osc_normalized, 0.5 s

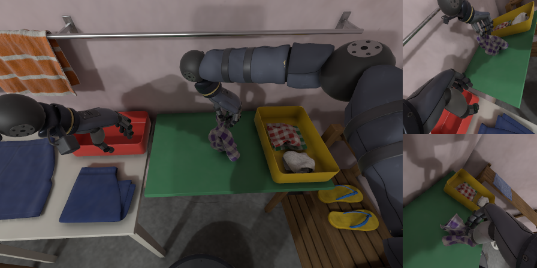R 560 -76 979, 0 6 -100, 3 -100 -6, 0, tips 16 44 122, 21 58 125, 4 58 124, -12 53 122, -27 55 109. L 438 228 1012, 7 -5 -100, -79 60 -8, 43, tips 15 -18 124, 21 -76 125, 4 -76 125, -13 -76 122, -28 -79 109. Base. Head 0 50. Camera 127 0 1417, 64 0 -77, 0 -100 0

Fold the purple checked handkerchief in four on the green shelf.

[-0.155, 0.467, -0.023, -0.051, -0.002, 0.041, 0.99, 0.000, 0.000, 0.000, 0.000, 0.000, 0.000, 0.000, 0.000, 0.000, 0.000, 0.000, 0.000, 0.000, 0.000, 0.000, 0.000, 0.000, 0.000, 0.000, 0.000, 0.000, 0.09, 0.000, 0.000, 0.000, 0.000, 0.000, 0.000, 0.000, 0.000, 0.000, 0.000, 0.000, 0.000, 0.000, 0.000, 0.000, 0.000, 0.000, 0.000, 0.000, 0.000]
